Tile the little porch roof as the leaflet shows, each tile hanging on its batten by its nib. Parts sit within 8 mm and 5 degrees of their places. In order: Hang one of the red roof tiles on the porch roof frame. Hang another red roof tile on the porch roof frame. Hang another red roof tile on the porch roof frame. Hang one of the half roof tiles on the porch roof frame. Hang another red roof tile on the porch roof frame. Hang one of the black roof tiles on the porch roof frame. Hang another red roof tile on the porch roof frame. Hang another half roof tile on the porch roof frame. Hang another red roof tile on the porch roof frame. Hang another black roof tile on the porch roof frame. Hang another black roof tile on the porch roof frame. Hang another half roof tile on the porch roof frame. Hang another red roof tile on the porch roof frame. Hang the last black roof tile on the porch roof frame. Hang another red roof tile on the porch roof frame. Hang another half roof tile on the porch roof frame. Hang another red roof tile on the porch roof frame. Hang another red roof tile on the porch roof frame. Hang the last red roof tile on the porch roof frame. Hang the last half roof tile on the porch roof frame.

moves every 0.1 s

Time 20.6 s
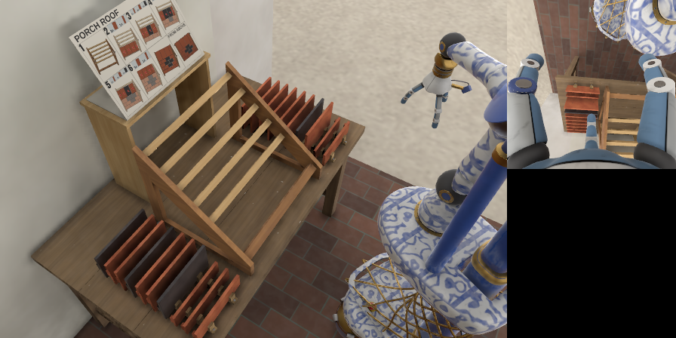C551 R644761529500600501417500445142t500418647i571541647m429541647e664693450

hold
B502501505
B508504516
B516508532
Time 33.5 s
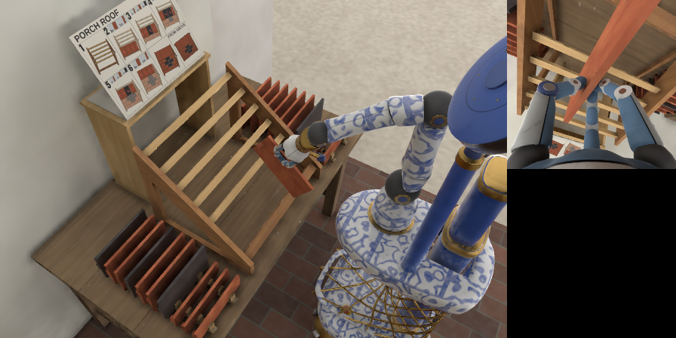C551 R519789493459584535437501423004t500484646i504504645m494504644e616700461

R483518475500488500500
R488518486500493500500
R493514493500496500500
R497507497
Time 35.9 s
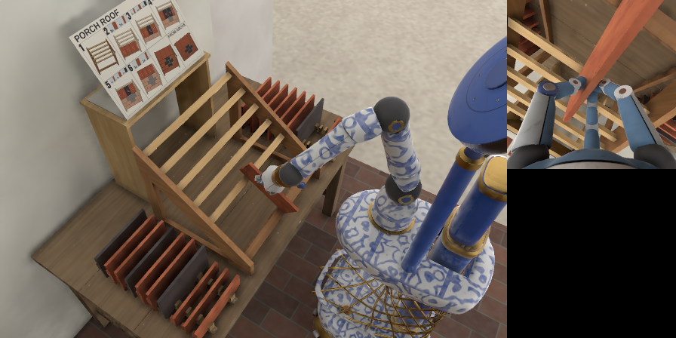C551 R505806481472580552436525427004t500484646i504504645m494504644e585705460

R483508484514509492500
R480511483514509492500
R478515484513509492500
R478518486513509492500
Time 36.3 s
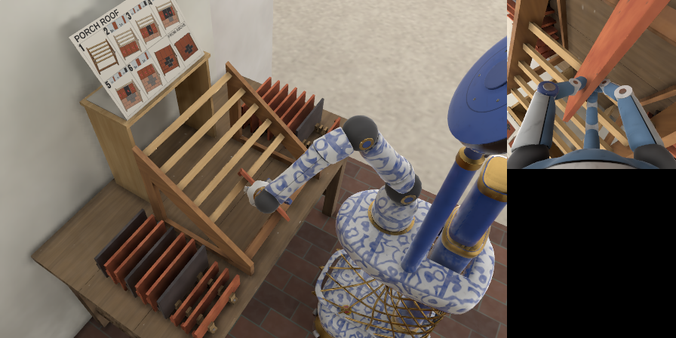C551 R497810474489571569431545443004t500484645i504505645m494505644e565717453

R478521489513509492500
R477523491513510492500
R477525495513509492500
R478527498513509492500m530480470
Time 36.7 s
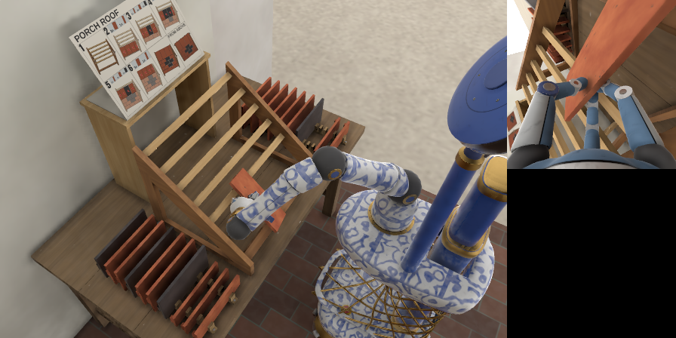C551 R488818470508557582430562464004t500486644i504506646m494506645e547739444

R481529500513509492500t500526484i469478467
R485530501512508493500t500526484
R495522500508504495500i469477466
R503512498
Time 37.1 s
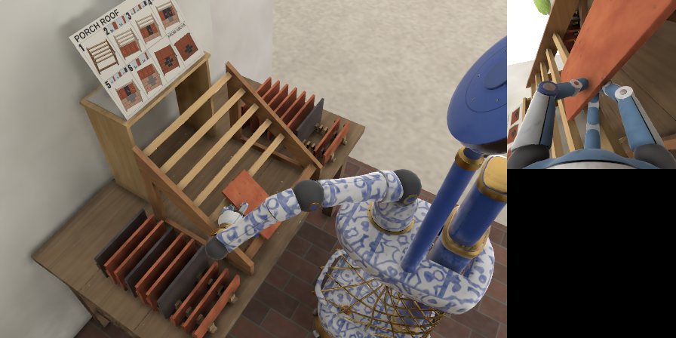C551 R483829470524541588434573483005t500487643i504507646m494508645e536766439

R506505497m530478469
R504503497
hold
hold
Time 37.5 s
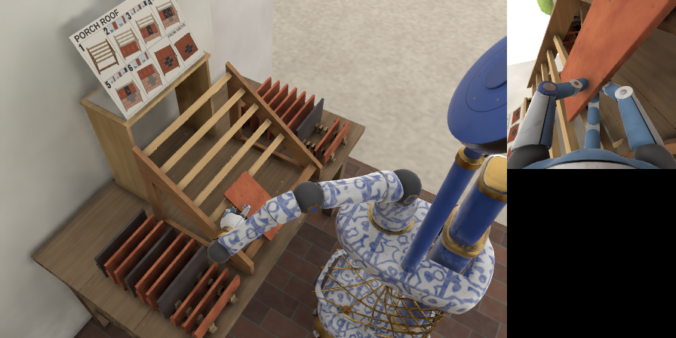C551 R485830469523540589434574484005t500487643i504507646m494508645e537766438

R500500501498500501500t500513494i482486486m517487487
R500499502t500499500i499500500m501500500
Ri501500500m499500500
Rt500498500i501499499m499499499
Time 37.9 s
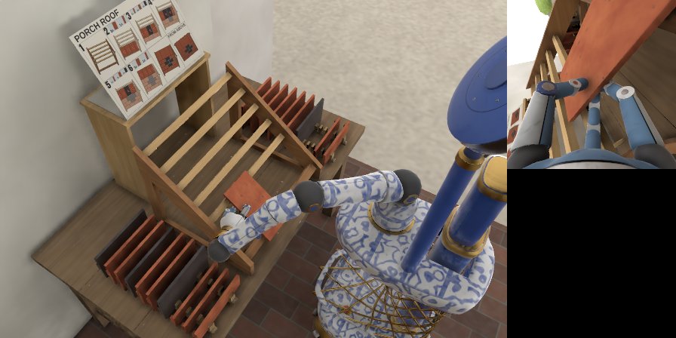C551 R484831469523541588434573483010t500486643i506510648m493511646e537765438

R500499500t500498500i501499499m499499499
R500499499499500500500t500497500i501499499m498499499
R501499494t500488502i512503499m487503500
R502499488t500482503i522507499m479507500
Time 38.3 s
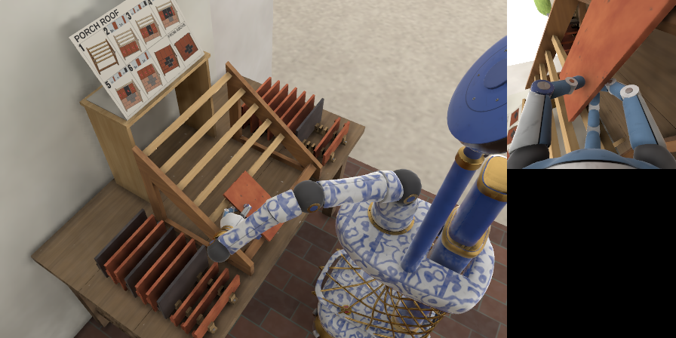C551 R484830469523542588434573483018t500480644i509512647m489512646e537765438

R506500481t500486502i523508498m479506499
R508503475t500494501i519505498m483503499
R508506474t500500501i513500498m490500499
R507507479t500503500i505497499m498498500
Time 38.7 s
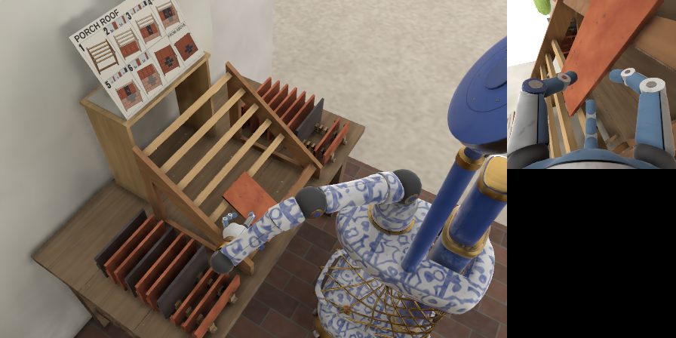C551 R488832458523542588434573482058t500468646i535519644m466518645e538767434

R504505488t500502500i495497501m506498501
Ri492497502m507498501
Ri493498502m506498501
hold
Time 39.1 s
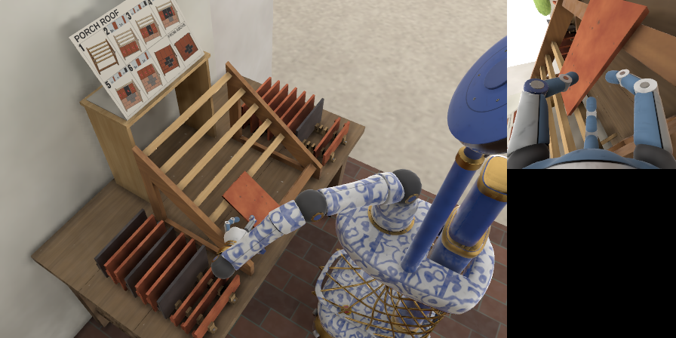C551 R488833457523542588434573482047t500469646i528516646m472516647e538768432

R501499499t500502500i499500500
R503490494t500500501i499500500
R507480488499501501500t500508498i489494496m511494496
R517470487497503503500t500502500i498499500m502499500
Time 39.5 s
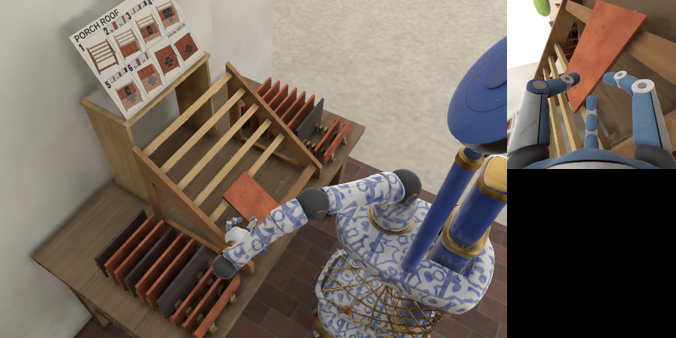C551 R490828453523543587433572482036t500474646i522513645m478513645e539765431

R526467492496506505500t500506498i494496498m507496498
R531474501494510508500t500498501i503501502m497502502
R532484510492512510500
R529491514491513510500
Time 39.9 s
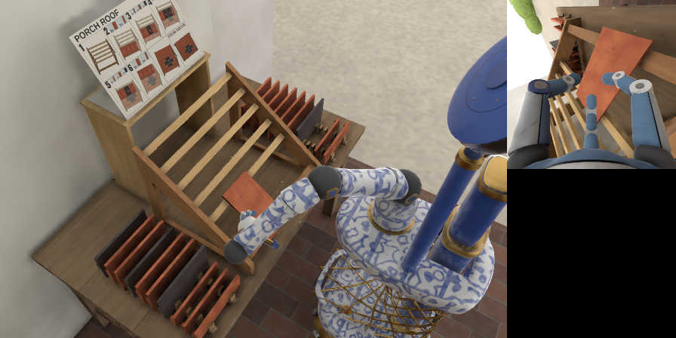C551 R502819454527553580424563485037t500473646i523513646m477513646e546744435

R526493514491514510500
R521494513491514510500
R517494512491513511500
R512494510491513511500
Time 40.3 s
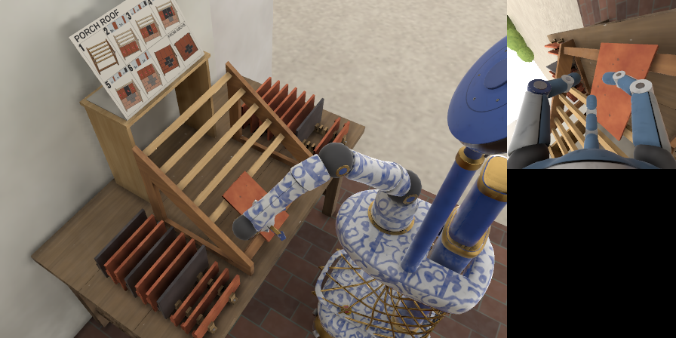C551 R512817459532569565412547494039t500473646i524514647m476514647e553731444

R507494510491513511500
R502494510491513510500
R499494509491513510500
R495495507491512511500
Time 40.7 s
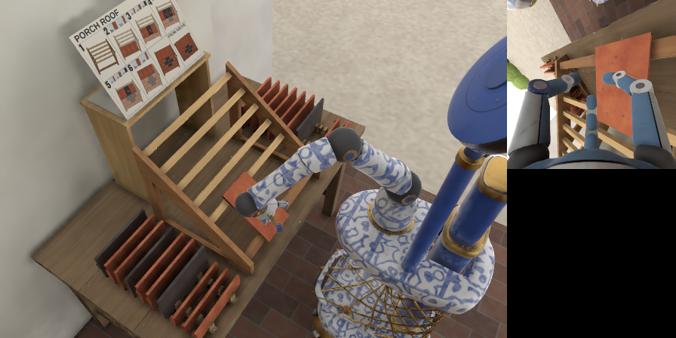C551 R513815462532580551406535504039t500473646i524514647m476514647e558723451

R491495506491512511500
R486494505491512511500
R482494505491512511500
R479495504492512510500
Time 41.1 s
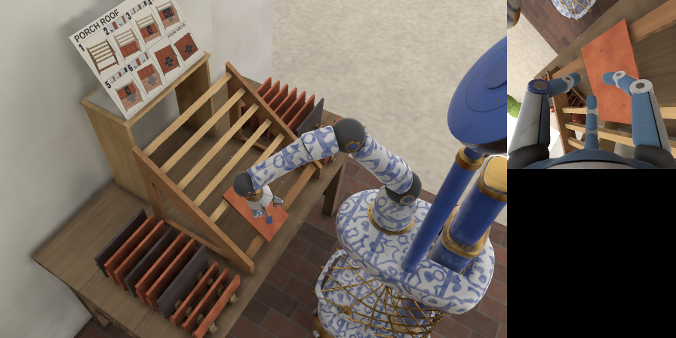C551 R506813464525591533404520519039t500473646i524514647m476514647e561720457

R479496503492511509500
R481497501494508508500
R486497501496506506500
R492498501
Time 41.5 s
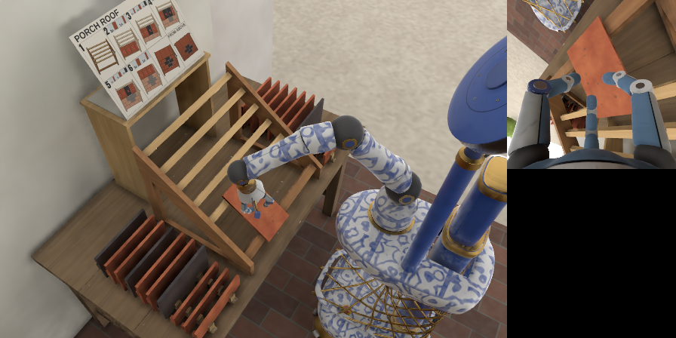C551 R498812464519595523405512529039t500473646i524514647m476514647e560720460

R497499500499501501500
R500500500
hold
hold
hold
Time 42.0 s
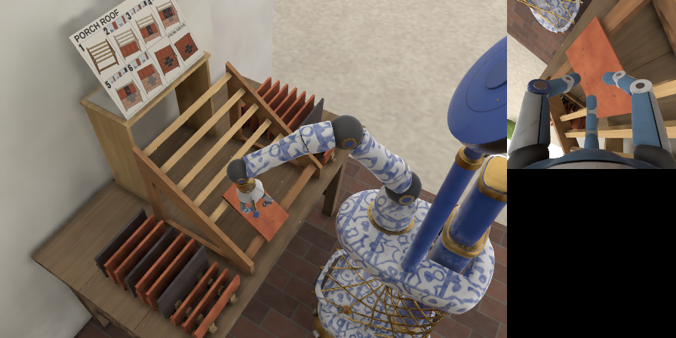C551 R498812464519596522405512529039t500473646i524514647m476514647e560720460

B500502500
B501507500
B502516500
B503524500
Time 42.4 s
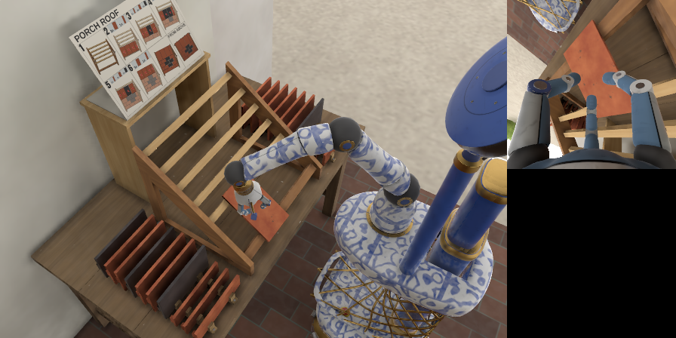C551 R495812461519596522405512529039t500473646i524514647m476514647e558720458

B504532500
B505538500
B506544500
B507548501
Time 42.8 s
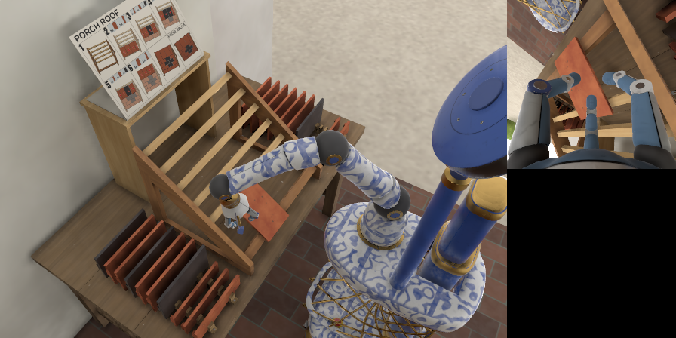C551 R485812448519596522405512529039t500473646i524514647m476514647e548720446

B507552501
B507553500
B507554500
B508552500
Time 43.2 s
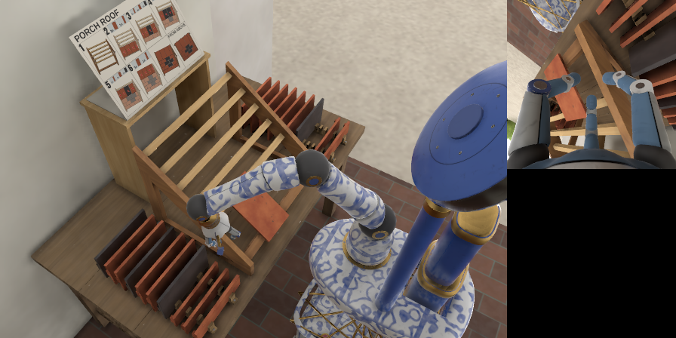C551 R472812432519596522405512529039t500473646i524514647m476514647e534720428

B507550500
B506547500
B506543501
B505536501
